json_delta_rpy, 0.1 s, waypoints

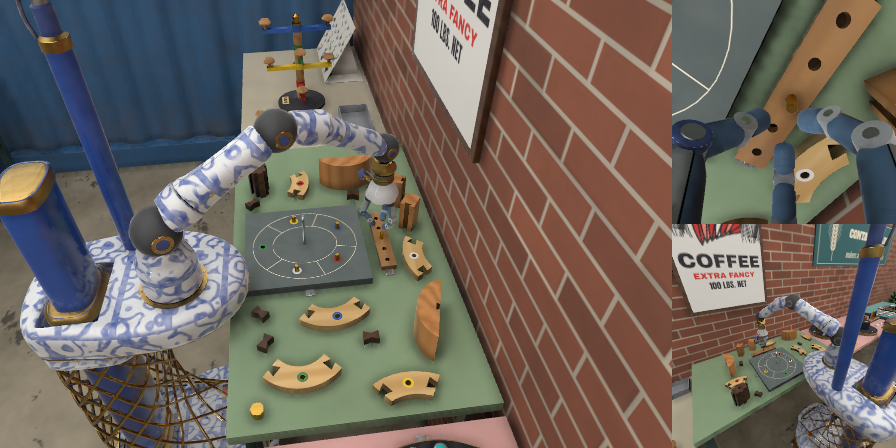R 605 228 88, -1 0 -100, 100 1 -1, 25, tips 0 -21 147, 18 10 146, -17 10 147. Base. Camera 366 -856 1068, 8 74 -67, 99 -12 -2

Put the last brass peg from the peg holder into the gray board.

{"arm": {"position": {"x": 7.2, "y": 2.3, "z": -16.3}, "rotation": {"roll": 0.2, "pitch": -0.5, "yaw": 0.4}, "grip": 0.18, "thumb": {"thumb_x": 0.0, "thumb_y": -0.1, "thumb_z": 0.0}, "index": {"index_x": 0.1, "index_y": 0.0, "index_z": 0.0}, "middle": {"middle_x": -0.2, "middle_y": 0.0, "middle_z": 0.0}}, "base": {"forward": 0.1, "left": 0.1, "turn_left": 0.0}}
